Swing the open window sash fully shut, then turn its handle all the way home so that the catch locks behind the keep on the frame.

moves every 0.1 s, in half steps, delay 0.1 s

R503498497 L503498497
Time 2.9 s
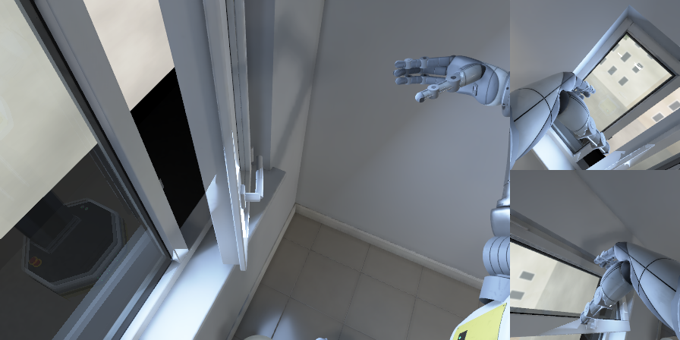C553 R570605379401517498503531595104t509490633i525612635m507613635r489613631e660642407 L501605262466517592594506533104t509510633i525388635m506387635r489387631e515653165

Ri499500500m500498500
Ri497500500m499479498r500489501
Ri494500500m498453484r499455493
Ri493500499m500442458r499437468
Rm501458454r500446443
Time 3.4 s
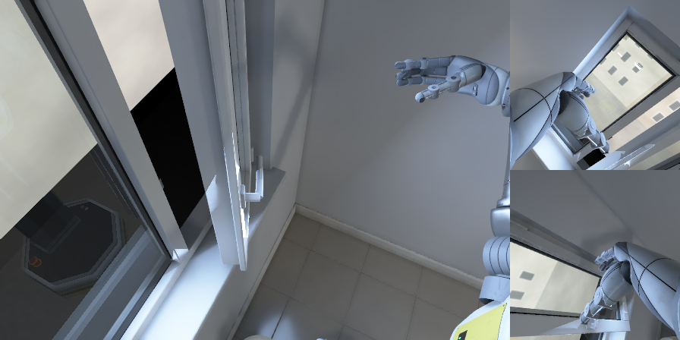C553 R570605379401517498503531595088t509490633i520612635m505577627r488582629e660642407 L501605262466517592594505533104t509510633i525388635m506387635r489387631e515653165

Rm502482467r501475449
Rr501494476
Rm500499493r501499493
Rm500500495r501501497
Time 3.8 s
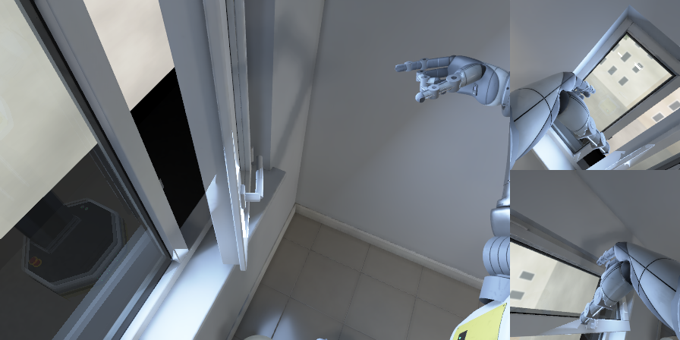C553 R570605379401517498503531595073t509490633i517612634m507547585r489542575e660642407 L501605262466517592594505533104t509510633i525388635m506387635r489387631e515653165

hold
Rr500501498
Rt500502501i499498501
R500502500503498500500t501506501i500491502
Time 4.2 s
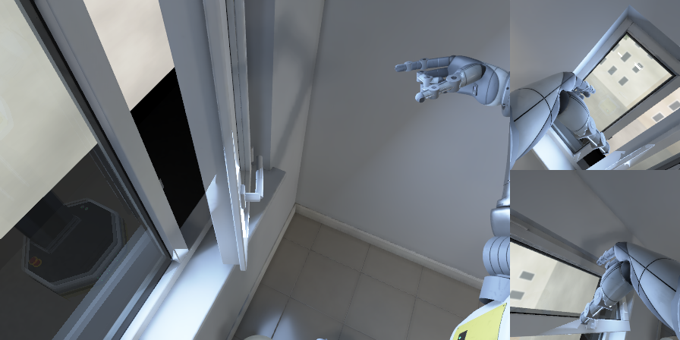C553 R570605379401517498503531595074t509490633i517612634m507547581r489544571e660642407 L501605262466517592594505533104t509510633i525388635m506387635r489387631e515653165

R492506501504496498500t502509501i500487502
R479516500508494497500t502510500i500486500
R464524498515490495500t501507500i500490499 L503500500
R450534499521484492500i500491500
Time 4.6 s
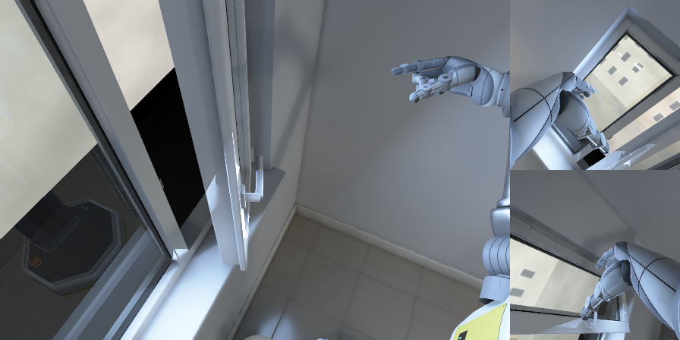C553 R566608379402519495500526597055t510501636i516597636m507547581r489543571e660643407 L501605262466517592594506533104t509510633i525388635m506387635r489387631e515653165

R439542500526480488500t501502498i500491500
R436544500529480488500t501505500i500490500
R438544498529478488500t502509500i500489500
R439542497529478488500t502510500i500489500
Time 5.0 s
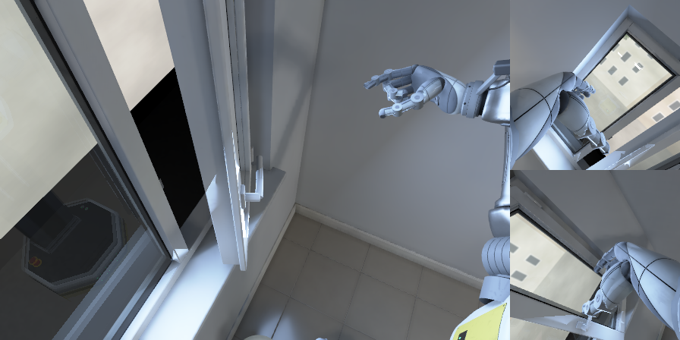C553 R553617379405529487488508599045t511505634i517585635m507547581r489543571e657646409 L501605262466517592594505533104t509510633i525388635m506387635r489387631e515653165

R440542498529478488500t502511500i500495500
R443540498529478488500t502510500i500496500
R446540498529478488500t502509500
R448538499529480488500t501508500
